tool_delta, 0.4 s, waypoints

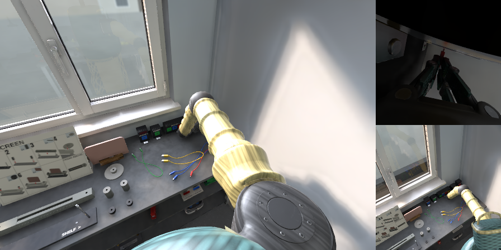R 156 801 970, 82 2 58, 0 -100 3, 7. Camera 844, 0 66 75, 100 0 0

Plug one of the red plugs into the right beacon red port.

R502500500500500500493
